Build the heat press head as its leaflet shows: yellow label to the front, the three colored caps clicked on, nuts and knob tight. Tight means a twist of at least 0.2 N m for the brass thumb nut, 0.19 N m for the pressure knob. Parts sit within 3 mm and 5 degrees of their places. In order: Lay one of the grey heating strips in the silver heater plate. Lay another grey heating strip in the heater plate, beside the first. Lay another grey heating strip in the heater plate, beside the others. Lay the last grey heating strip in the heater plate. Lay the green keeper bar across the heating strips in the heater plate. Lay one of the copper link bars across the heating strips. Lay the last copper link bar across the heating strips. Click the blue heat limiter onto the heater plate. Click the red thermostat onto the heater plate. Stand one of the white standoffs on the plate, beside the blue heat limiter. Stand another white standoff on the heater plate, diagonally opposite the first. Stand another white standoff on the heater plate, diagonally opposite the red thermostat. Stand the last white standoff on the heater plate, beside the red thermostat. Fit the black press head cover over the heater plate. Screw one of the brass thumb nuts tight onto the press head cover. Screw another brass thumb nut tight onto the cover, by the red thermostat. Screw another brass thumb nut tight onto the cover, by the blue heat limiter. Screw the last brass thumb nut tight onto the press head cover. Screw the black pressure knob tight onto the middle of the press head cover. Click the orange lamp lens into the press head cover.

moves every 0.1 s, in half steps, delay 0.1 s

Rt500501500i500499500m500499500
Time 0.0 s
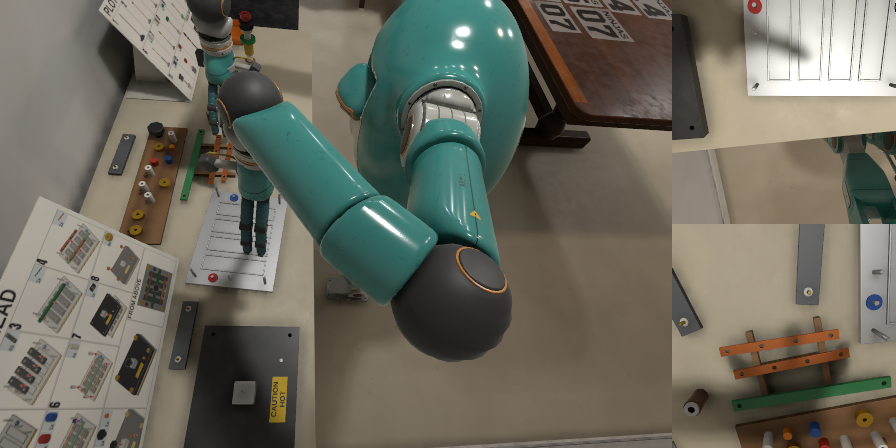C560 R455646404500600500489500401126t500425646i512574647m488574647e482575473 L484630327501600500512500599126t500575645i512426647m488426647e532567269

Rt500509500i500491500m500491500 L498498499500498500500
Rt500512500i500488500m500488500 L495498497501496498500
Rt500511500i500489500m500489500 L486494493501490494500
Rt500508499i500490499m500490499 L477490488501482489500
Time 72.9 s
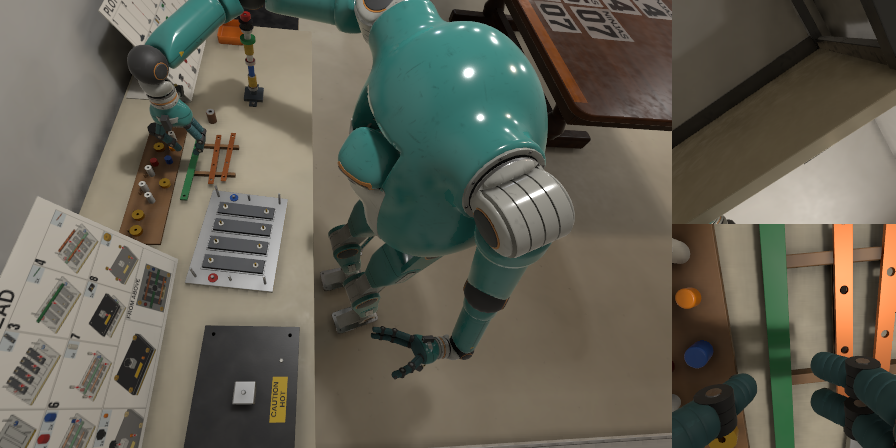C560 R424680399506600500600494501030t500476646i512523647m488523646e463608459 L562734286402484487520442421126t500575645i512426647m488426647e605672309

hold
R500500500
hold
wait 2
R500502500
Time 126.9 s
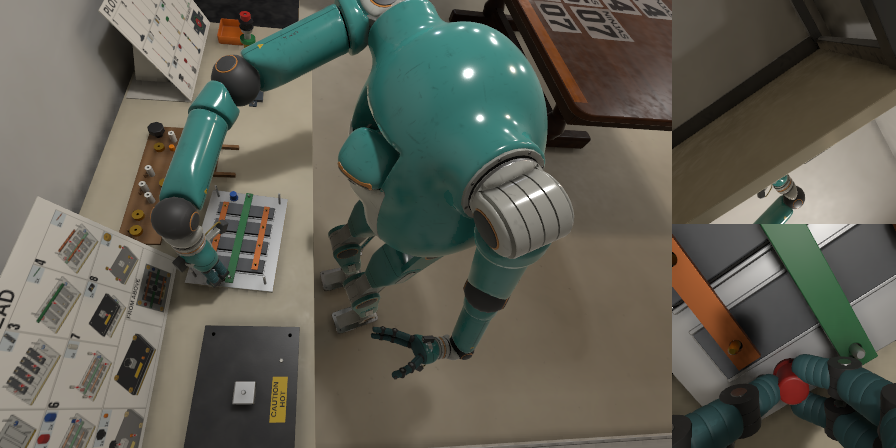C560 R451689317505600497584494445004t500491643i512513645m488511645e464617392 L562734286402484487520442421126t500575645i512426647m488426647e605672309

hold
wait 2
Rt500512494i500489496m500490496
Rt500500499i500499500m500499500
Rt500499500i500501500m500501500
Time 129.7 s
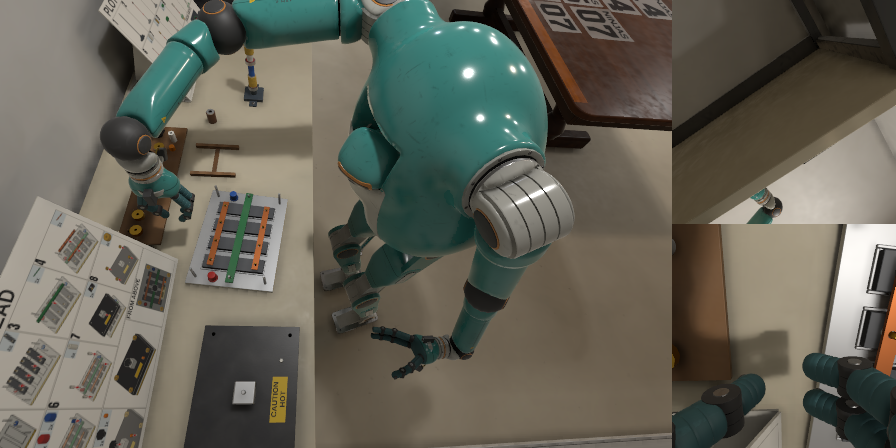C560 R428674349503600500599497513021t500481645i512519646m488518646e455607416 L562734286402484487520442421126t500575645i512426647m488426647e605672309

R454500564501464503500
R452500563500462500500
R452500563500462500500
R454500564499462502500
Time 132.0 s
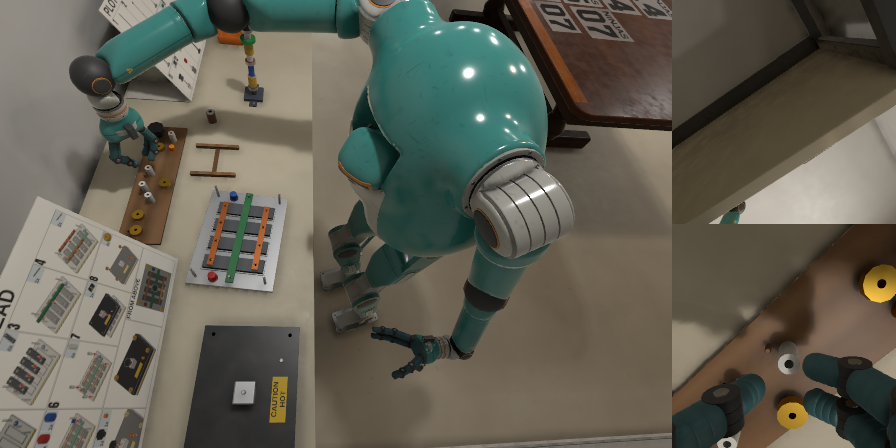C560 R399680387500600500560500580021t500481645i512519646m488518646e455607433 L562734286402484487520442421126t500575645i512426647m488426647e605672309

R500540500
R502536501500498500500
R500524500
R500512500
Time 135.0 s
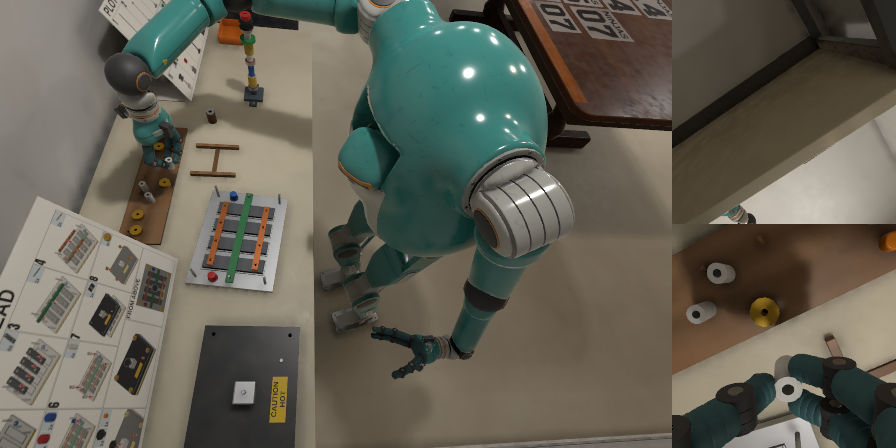C560 R422670380499600500532500595005t500488645i512511646m488509646e457601445 L562734286402484487520442421126t500575645i512426647m488426647e605672309

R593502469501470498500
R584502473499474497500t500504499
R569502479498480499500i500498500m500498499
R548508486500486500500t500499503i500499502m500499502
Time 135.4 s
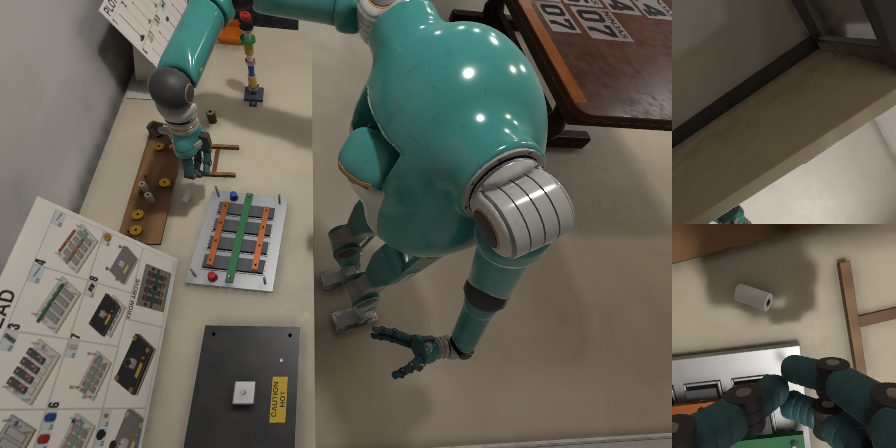C560 R441670374499600500511500599000t500494643i512507644m488505645e457601446 L562734286402484487520442421126t500575645i512426647m488426647e605672309

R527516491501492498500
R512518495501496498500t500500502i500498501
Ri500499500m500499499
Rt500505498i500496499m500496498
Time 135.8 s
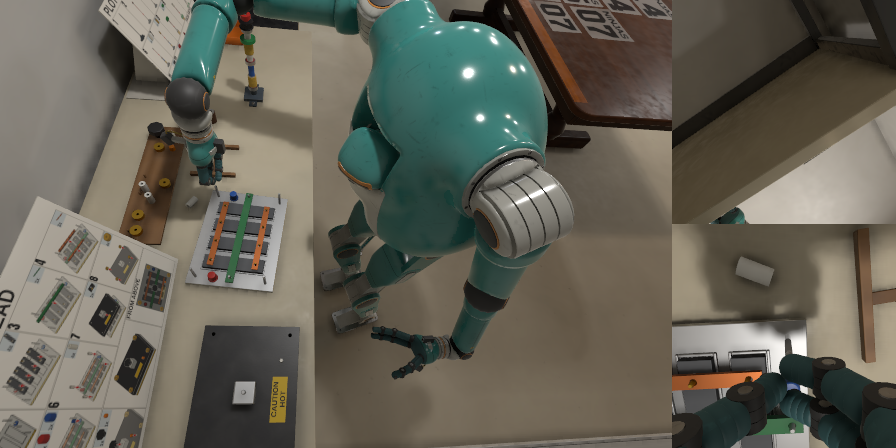C560 R446673372499600500506500600000t500493645i512505646m488504647e457603445 L562734286402484487520442421126t500575645i512426647m488426647e605672309

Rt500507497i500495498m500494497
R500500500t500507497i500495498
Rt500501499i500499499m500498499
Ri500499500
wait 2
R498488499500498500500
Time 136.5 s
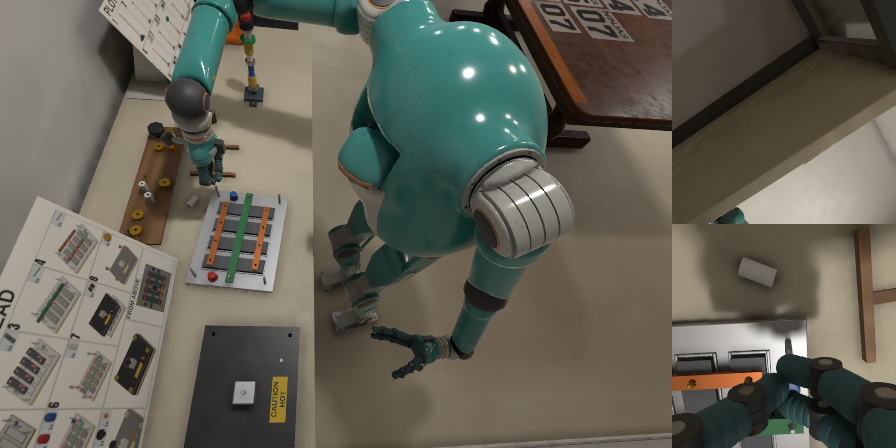C560 R446673372499600500506500600000t500494645i512504646m488503646e457603445 L562734286402484487520442421126t500575645i512426647m488426647e605672309

R496476498500494500500t500499500i500502500m500502500
R487478495500474500500t500492501i500509501m500509501
R476490490500452500500t500487501i500514501m500515501
R465496484500432500500t500488500i500513500
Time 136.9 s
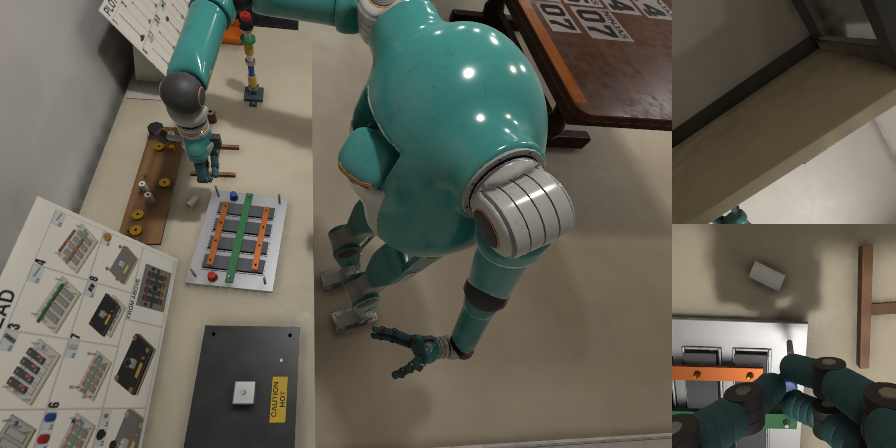C560 R444669372499600500492500600000t500490645i512508647m488507646e457601445 L562734286402484487520442421126t500575645i512426647m488426647e605672309

R457498482500418500500t500492500m500509500
R456502482500412500500
R457508482500412500500
R463518485500412500500
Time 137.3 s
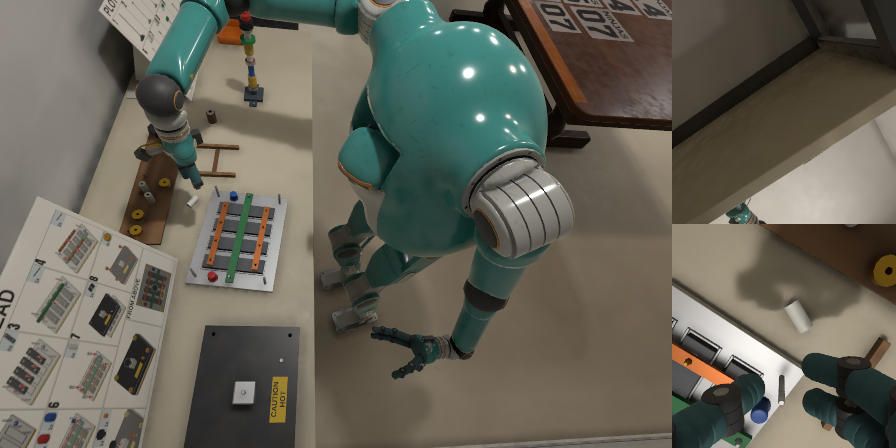C560 R434670367499600500431499572021t500480645i512519646m488519647e455601438 L562734286402484487520442421126t500575645i512426647m488426647e605672309

R468528488500412500500
R480536492500416500500
R488538496500426500500
R494534499500450500500
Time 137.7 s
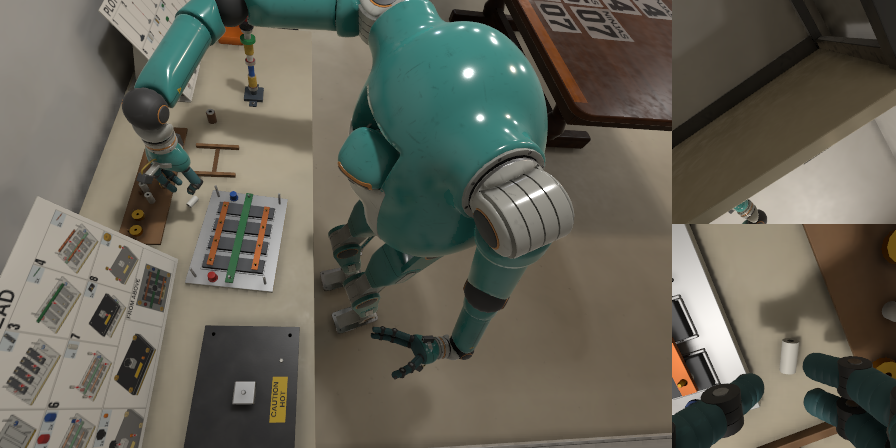C560 R429676365500600500403500525022t500480645i512519646m488519647e455603435 L562734286402484487520442421126t500575645i512426647m488426647e605672309

R498528499500472500500
R500516500500488500500
hold
hold
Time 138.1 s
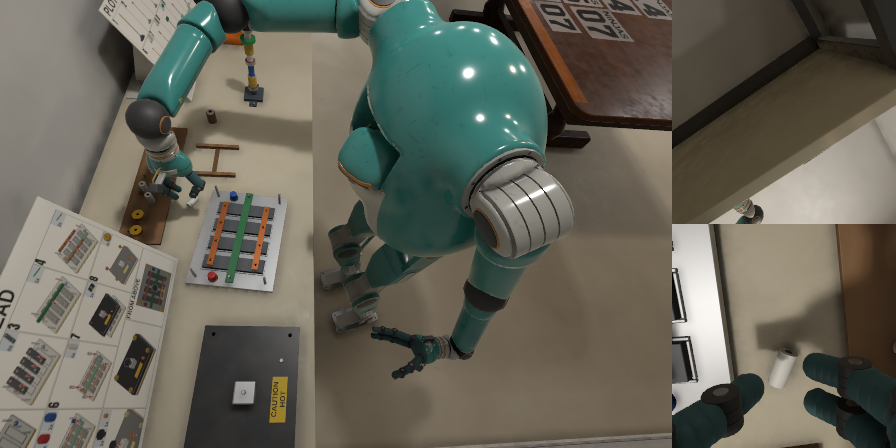C560 R429681365500600500400500507022t500480645i512519646m488519647e455606433 L562734286402484487520442421126t500575645i512426647m488426647e605672309

R500516500499500502500
R501534503497498501500
R501548503
R499550502
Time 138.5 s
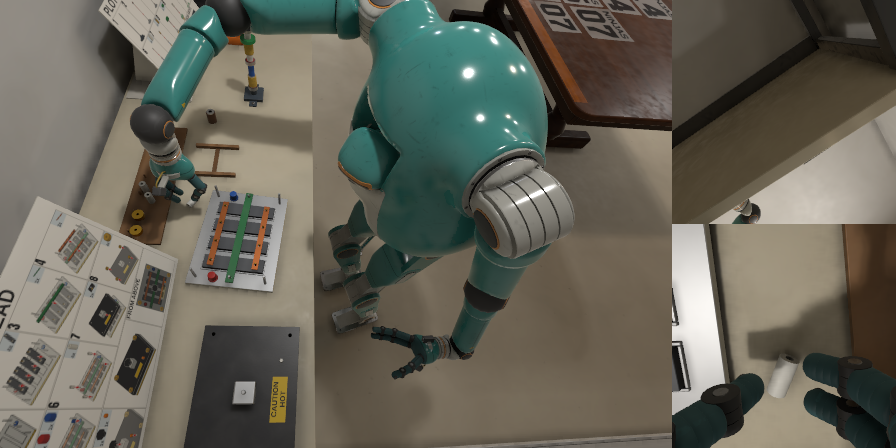C560 R429685365500600499400500506022t500480645i512519646m488519647e456608434 L562734286402484487520442421126t500575645i512426647m488426647e605672309

R500542500
R500528500
R500514500
R500506500
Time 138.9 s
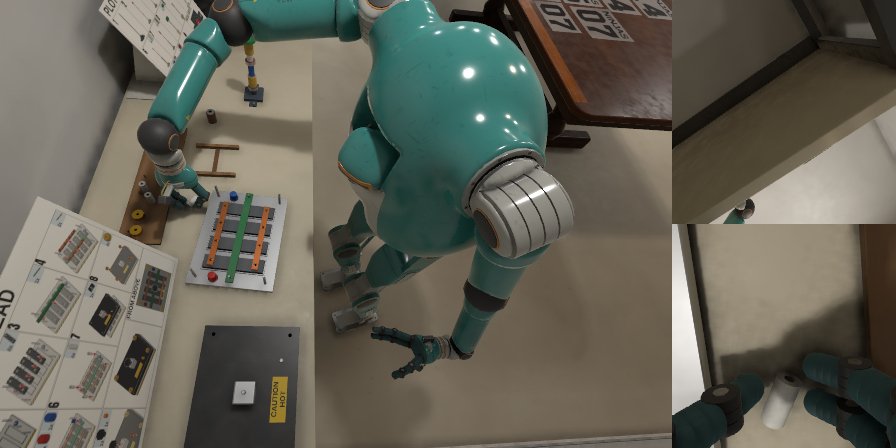C560 R429693366500600499400500506022t500480645i512519646m488519647e457612432 L562734286402484487520442421126t500575645i512426647m488426647e605672309

hold
hold
hold
R500502500
hold
hold
R500500500m500501500
hold
R500498500
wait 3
Rt500505500i500496500m500495500
hold
Ri500496500
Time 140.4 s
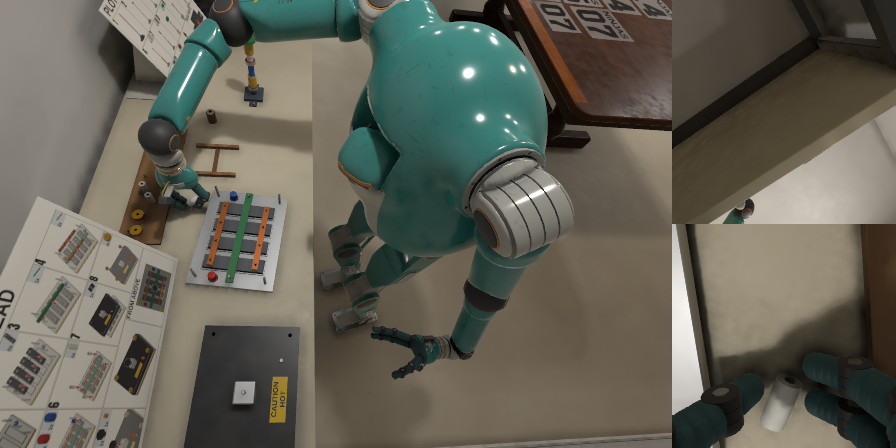C560 R429693365500600499400500506021t500481645i512518646m488519646e457613432 L562734286402484487520442421126t500575645i512426647m488426647e605672309

Rt500505500i500495500m500495500
Rm500496500
Rt500502499i500498499m500498499
Rt500505497i500497498m500496498
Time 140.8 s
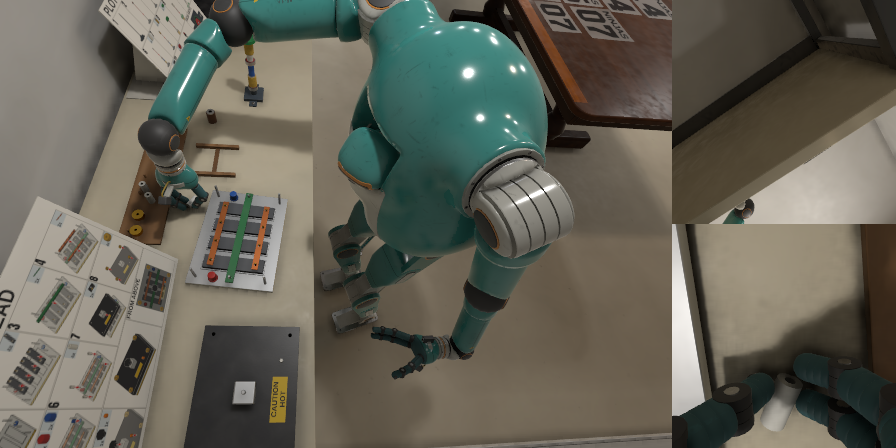C560 R429693366500600499400500506009t500486646i512513646m488514647e457613432 L562734286402484487520442421126t500575645i512426647m488426647e605672309

Rt500508496i500495498m500493497
hold
hold
R500494500t500506498m500492497
